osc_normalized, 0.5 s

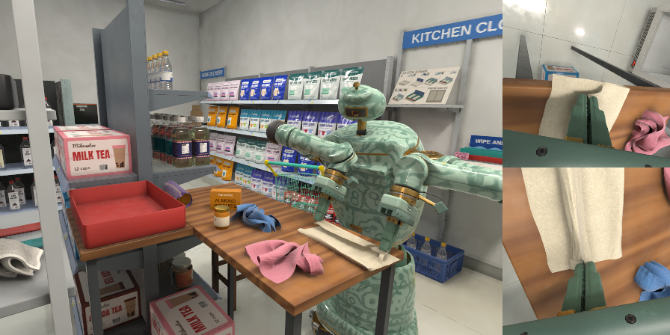R 506 99 34, 44 0 -90, 90 4 44, 1. L 521 333 35, 44 1 -90, 90 2 44, 2. Base. Camera 1200 712 374, -56 -80 -20, -82 57 2

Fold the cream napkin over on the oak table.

[-0.049, 0.012, -0.043, -0.002, 0.029, 0.009, 1.00, -0.029, 0.015, -0.044, -0.017, 0.012, 0.016, 1.00, 0.000, 0.000, 0.000]
